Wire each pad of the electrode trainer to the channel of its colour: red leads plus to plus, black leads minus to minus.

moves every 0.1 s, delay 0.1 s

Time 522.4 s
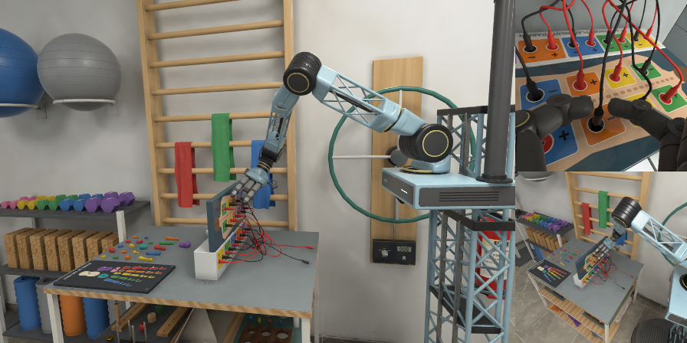C509 R482595602448579467492458410015t500479658i530612667m500518660r470610668e543465540

Rt500504500i500510492m500496500r500512491
Rt500505500m500495500
Rt500505500m500495500
Rt500505500i500501499m500495500
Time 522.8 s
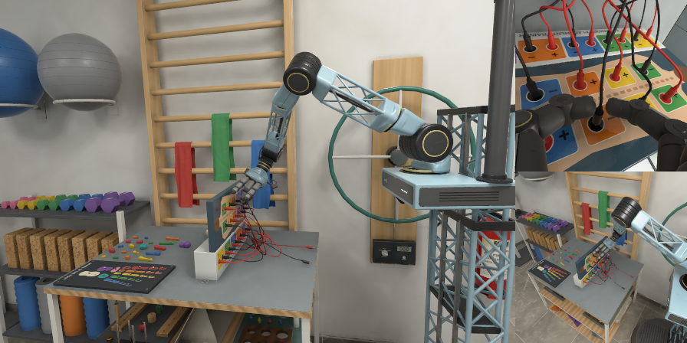C509 R482595602448579467492458410007t500483658i530625657m500514660r470625657e543465540

Rm500495500
Rt500504500m500495500
Rt500503498m500494497
Rt500511493i500496504m500482488r500496503
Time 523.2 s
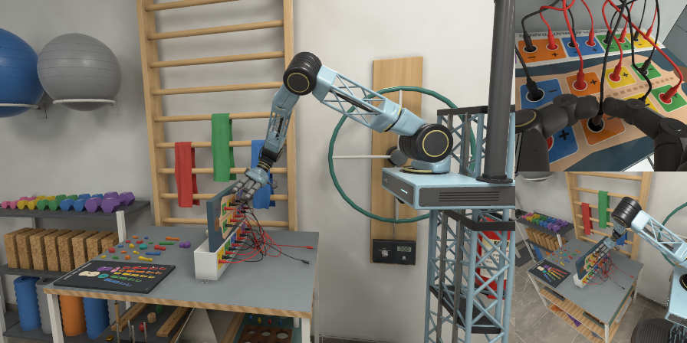C509 R482595602448579467492458410002t500486659i530625657m500511661r470625657e543465540

Rt500518487i500493506m500471478r500493506
Rt500520486i500493506m500469476r500492507
R498499501t500519487i500492506m500471478r500492506
R495498501i500492506m500471478r500492506
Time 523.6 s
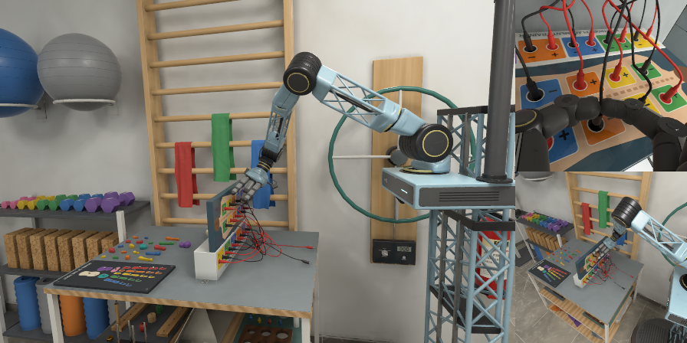C509 R482595602448579467492458410000t500488657i530617663m500509659r470617664e543465541

R491498502i500492506r500492506e498504498
R488498502i500492505r500492505e497506498
R486499502i500492505r500492505
R488499502i500493504r500496502
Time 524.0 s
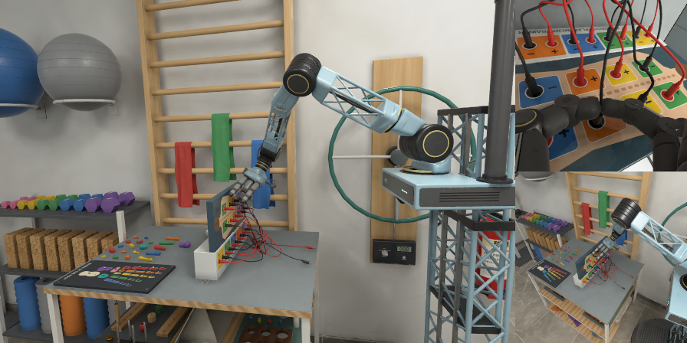C509 R480594602448579467492458410000t500488657i530607670m500509659r470606671e543466540

R489499502i500492504r500495503
R488499502r500495503
R491499502i500494503r500494503
R495499501t500518489i500494503r500497501
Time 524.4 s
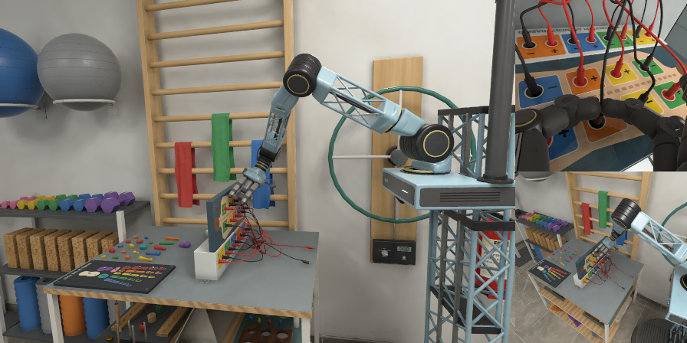C509 R480594602448579468492458410000t500488656i530600674m500509659r470601674e543466540

R500499500
R503499499r500497501
R504500499t500518488r500496502
hold
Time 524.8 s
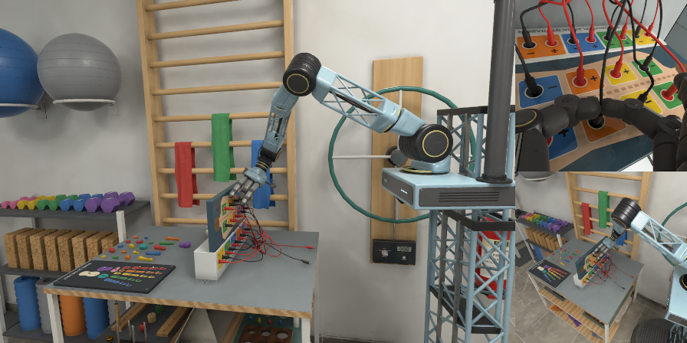C509 R481594602448579468492458410000t500488657i530595676m500509659r470598675e543465540

hold
Rm500471479
Rt500512492i500507496m500479486r500507496
Rt500501497i500517491m500496495r500517490
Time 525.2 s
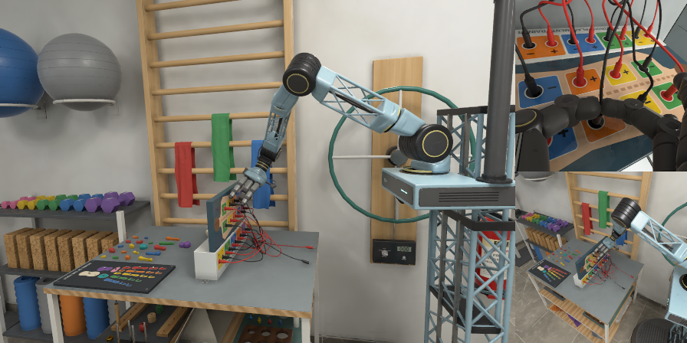C509 R481594602448579467492458410000t500487657i530596676m500509659r470596676e543465540

Rt500493501i500521487m500508500r500527482
Rt500492501i500519487m500510501
Rt500492501i500513490m500511501r500515489
Rt500495501i500510492m500506501
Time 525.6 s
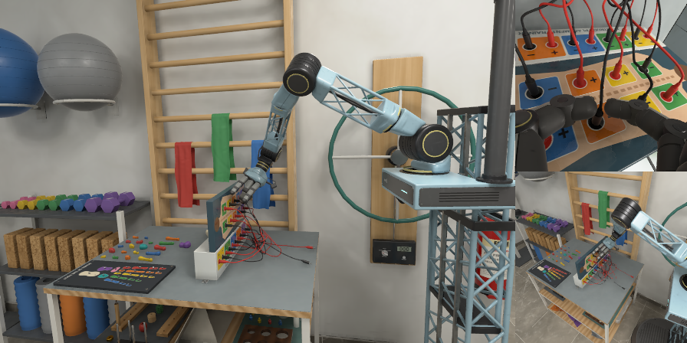C509 R481594602448579467492458410013t500481658i530618662m500517660r470622659e543465540

Rt500498500m500502500
R501499500t500501500m500499500
R506494499500499500500t500501500
R514488498500497500500
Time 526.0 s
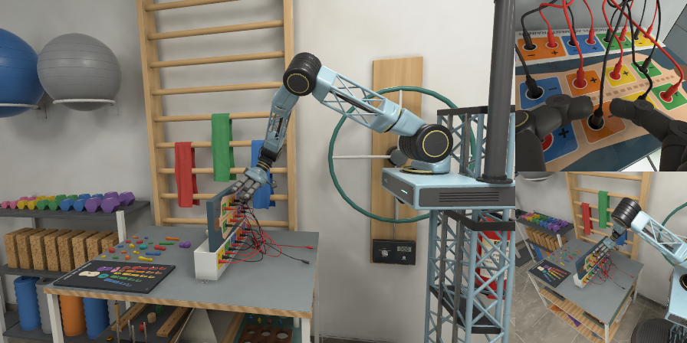C509 R482594602448579467492458410017t500479658i530624658m500519660r470625657e543465540

R527482497501492500500m500499500
R538480496502485499500
R544484498503476499500
R546492500503469499500e502497512
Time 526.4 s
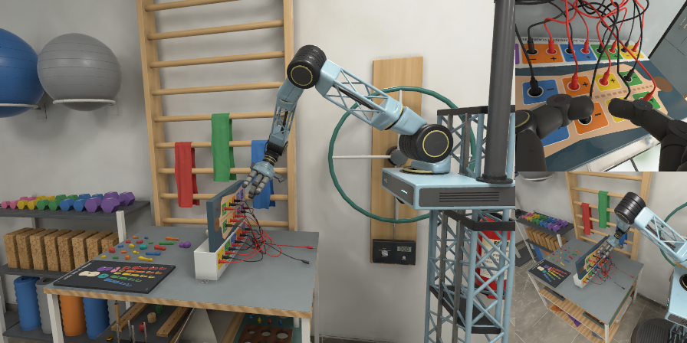C509 R496587600455580460510460409015t500479658i530624657m500518660r470625657e548458541

R545498502504466499500e498504514
R543500502504464499500e497505513
R539500502504463500500e497506512
R534501504503463501500e496507509
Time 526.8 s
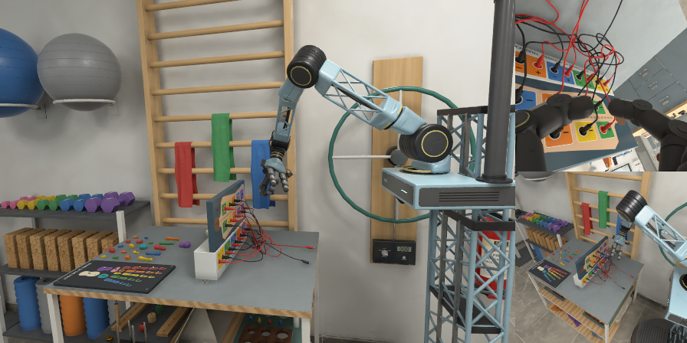C509 R511586600474582450547465419015t500480658i530624657m500518660r470625657e548458545

R530505505503463501500
R529510505503463501500
R527519505503463501500
R525528506503463502500
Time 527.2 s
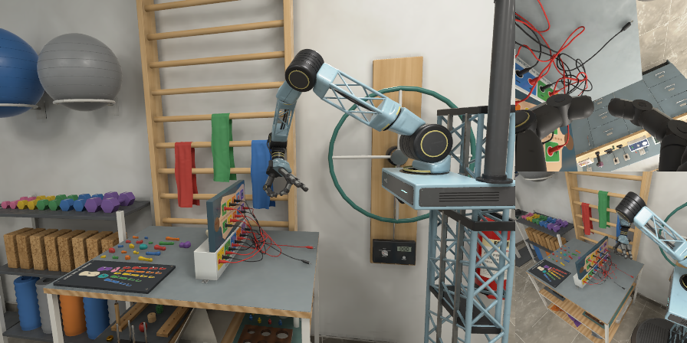C509 R526590602501585447585471456015t500480658i530624657m500518660r470625657e546462549

R523535506503463503500
R523537506503464503500
R523538506502464503500
R522538505502465504500e488521494
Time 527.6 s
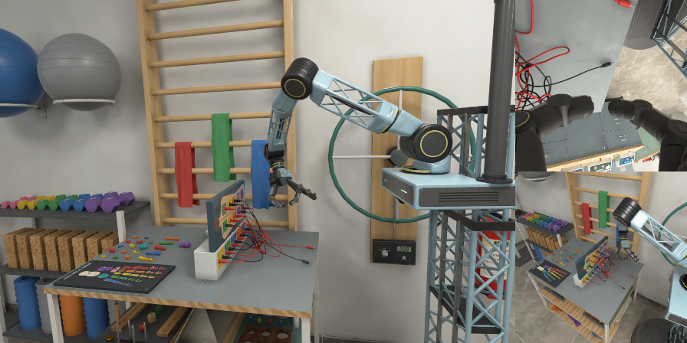C509 R534602605520587454597476496015t500480658i530624657m500518660r470625657e542468549

R521538506501465504500
R522538505501464504500
R522538506501464504500
R522538506500465504500
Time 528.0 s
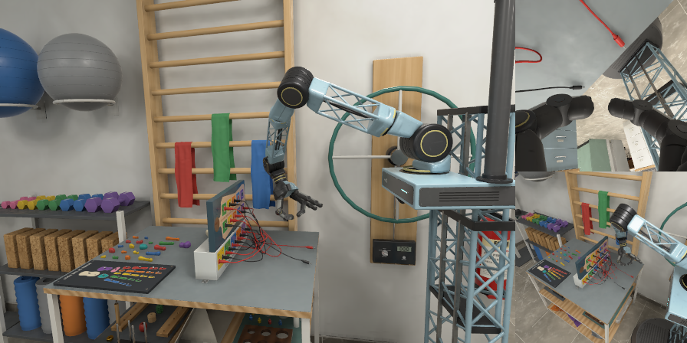C509 R544617607534588468588482543015t500480658i530624657m500518660r470625657e538475548

R522537506499465504500
R522537505499465503500
R520533505499468503500
R517529504499473503500
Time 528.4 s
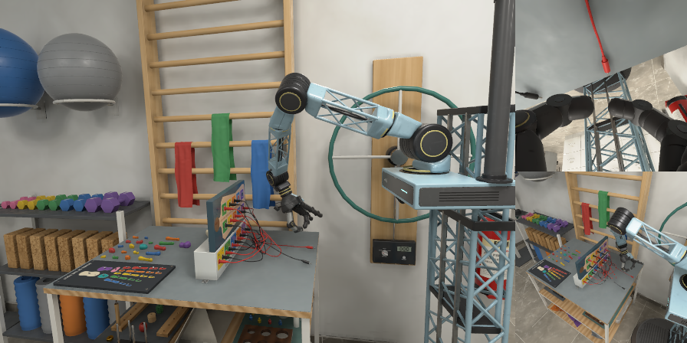C509 R553634610541590486555488583015t500480658i530624657m500518660r470625657e535482548

R512521503500480502500
R507513502500488501500
R503505500500494500500
hold
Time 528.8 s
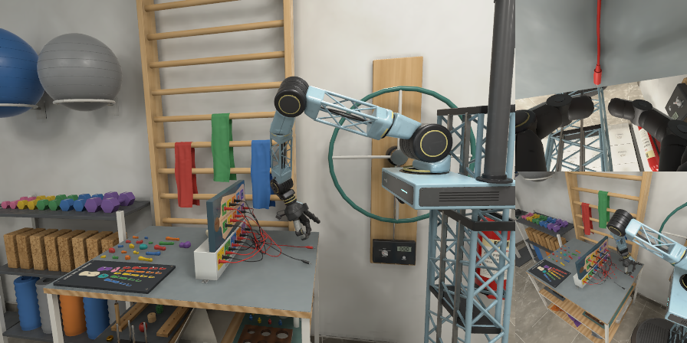C509 R557640611542590493537490592015t500479658i530624657m500518660r470625657e535484548

R500500500
hold
hold
R499505501499502497500
R499510501498503494500
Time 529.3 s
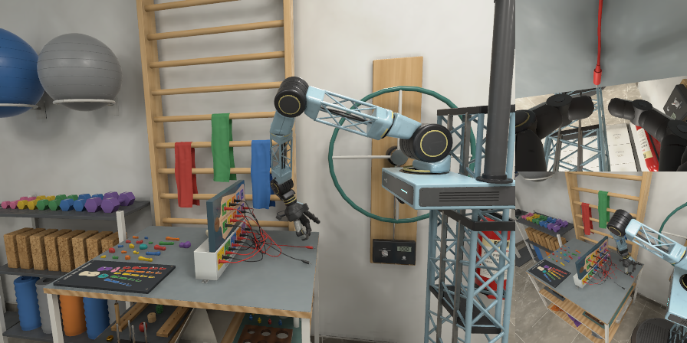C509 R557640611542590494537489592015t500479658i530624657m500518660r470625657e534485548

R499517501497504492500
R499521501497504492500
R500523501497502494500
R500522501
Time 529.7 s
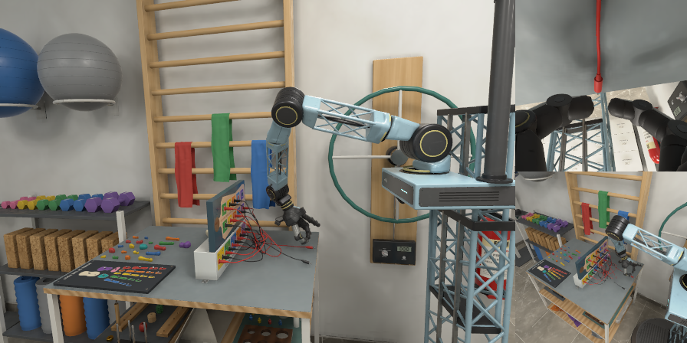C509 R557646611550586488540489591015t500479658i530624657m500518660r470625657e531495550

R501518500500500500500
R502513499
R501507499
hold
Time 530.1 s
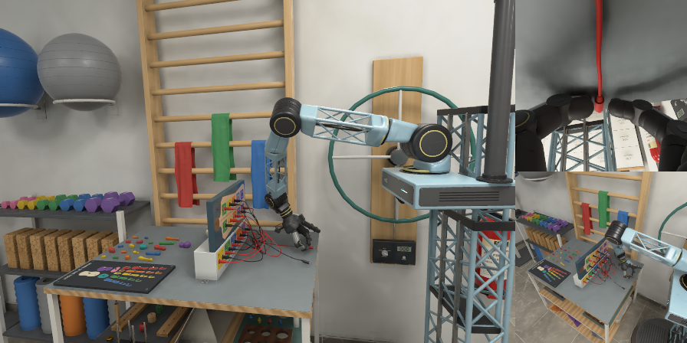C509 R557653611552584487540489591015t500480657i530624657m500518660r470625657e529502552

hold
Rm500499500
Rt500503501m500495500
hold
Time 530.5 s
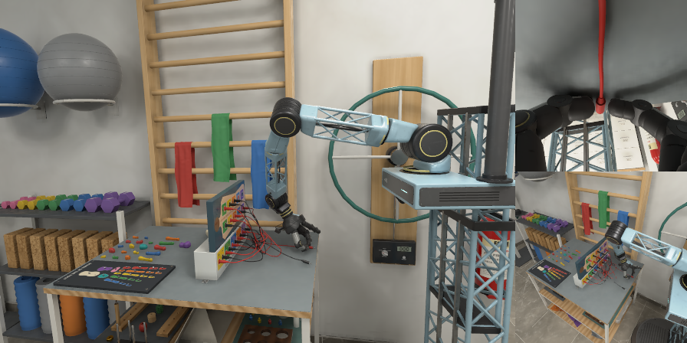C509 R557654611552585487540490591014t500481656i530624657m500518660r470625657e530502552

Rm500495500
Rt500503501m500495500
Rm500495500
Rt500499501m500501500
